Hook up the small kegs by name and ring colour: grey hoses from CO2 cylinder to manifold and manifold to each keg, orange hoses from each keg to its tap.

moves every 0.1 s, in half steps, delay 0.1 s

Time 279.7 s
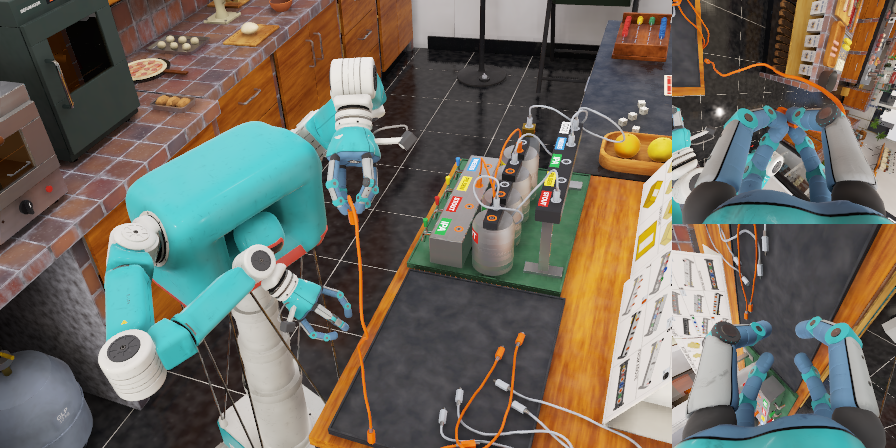C536 R474743492570570486465551579037t500475623i524500623m500525623r475500623e388712446 L487655465491569428561447441002t500512621i506500618m500497618r486500623e492658564

hold
hold
hold
hold
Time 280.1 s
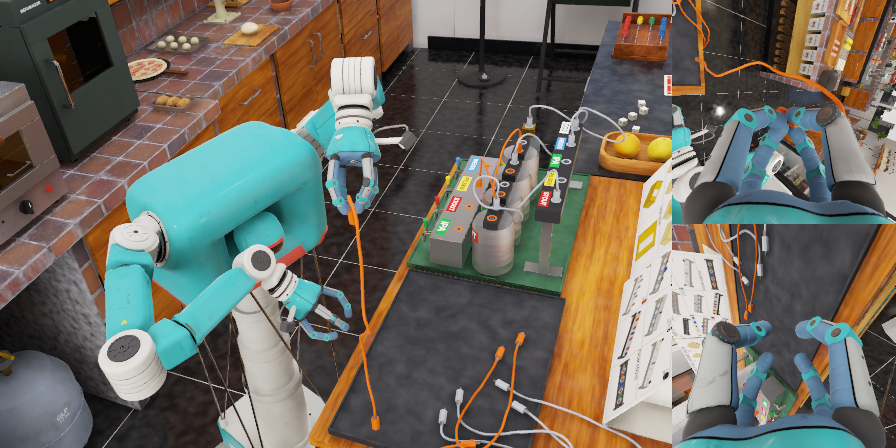C536 R474743492570570486465551579037t500475623i524500623m500525623r475500623e388712446 L487654465491569429561447441002t500512621i506500618m500497618r486500623e491658564

hold
hold
hold
hold
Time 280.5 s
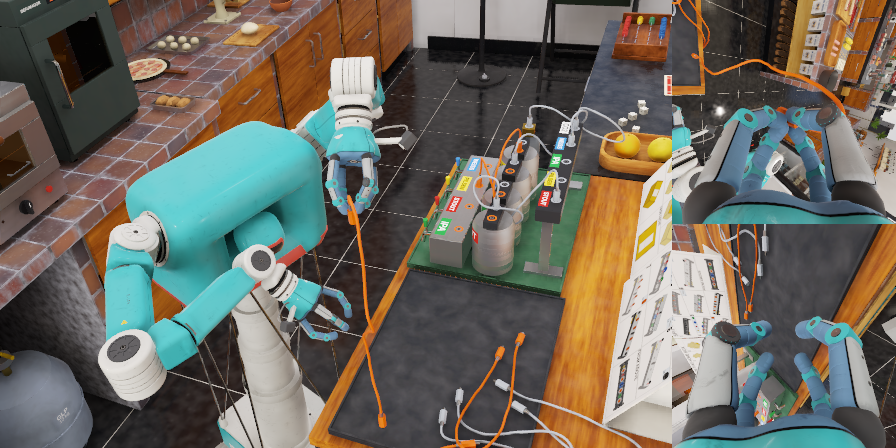C536 R474743492570570486465551579037t500475623i524500623m500525623r475500623e388712446 L487654465491569429561447441002t500512621i506500618m500497618r486500623e491658564

hold
hold
hold
hold
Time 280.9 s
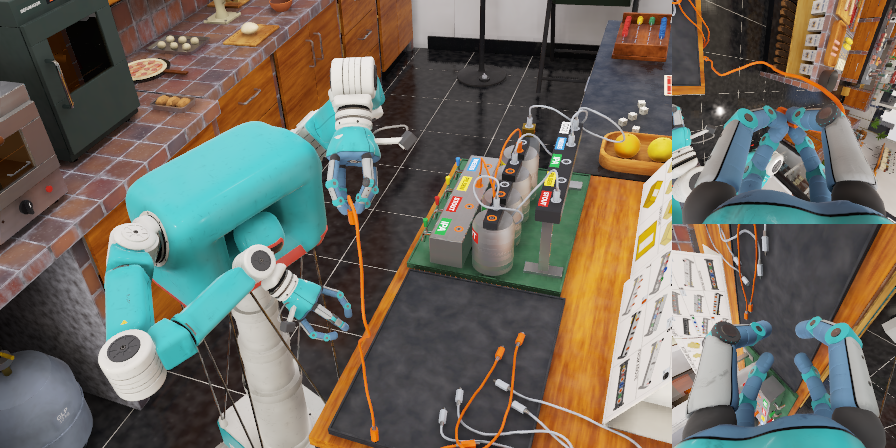C536 R474743492570570486465551579037t500475623i524500623m500525623r475500623e388712446 L487654465491569429561447441002t500512621i506500618m500497618r486500623e491658564

hold
hold
hold
hold
